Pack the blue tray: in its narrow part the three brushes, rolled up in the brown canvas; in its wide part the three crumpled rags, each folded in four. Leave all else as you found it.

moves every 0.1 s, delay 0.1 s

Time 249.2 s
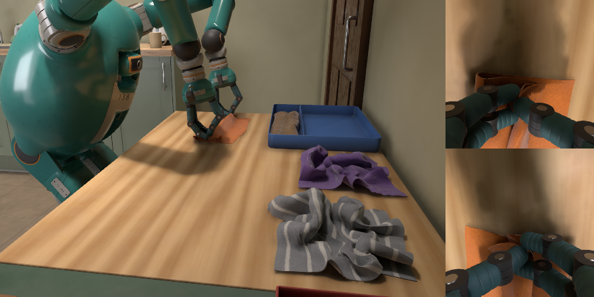C519 R490578494521598497404521517000t500499641i512509646m488499642e459473442 L505578554521598497596479483000t500503641i512492645m488492645e498479618

R503504499502500511500 L503504499502500511500
R502502499501500507500 L502503499501500508500
R501501500500500503500
hold
hold
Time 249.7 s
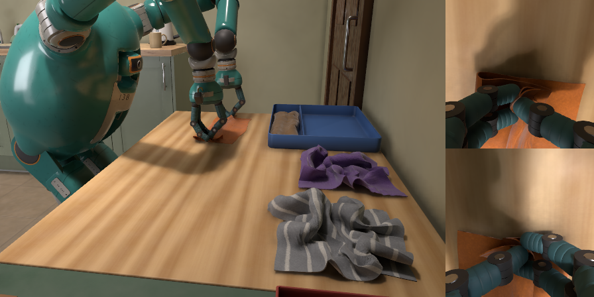C519 R490579494508600499402508517000t500499641i512509646m488499642e461474443 L505579554508600498598492483000t500503641i512492645m488492645e498482618

hold
R502500500 L502500501e499496498 B499500500
R504500500 L504500501e499496498 B497499500
R506500501 L507500501m500521489e500500499 B494498500
R508500501 L509500501e501504501 B491497500
R511500501 L511500501e501504500 B489497500
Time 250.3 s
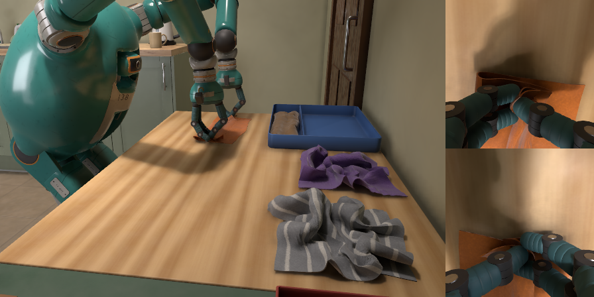C519 R491579494508600499402508517000t500499641i512509646m488499642e460474443 L506579554508600498598492483000t500503641i512492645m488492645e497481618

R513501501 L513501502 B487497500
R514500501 L514501502 B486496500
R515499502 L514500502 B486496500
R515500502 L515500501 B486496500
R515501502 L516500501 B486496500
